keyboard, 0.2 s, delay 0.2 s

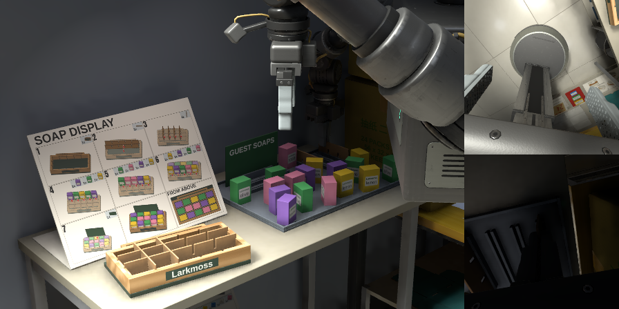R 247 772 2070, 0 100 1, 77 -1 63, 2. L 82 393 1201, 0 100 0, 11 0 99, 110. Base. Camera 821, -1 36 93, 100 2 0

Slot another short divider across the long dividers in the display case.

R> a2 r25 s3 x2
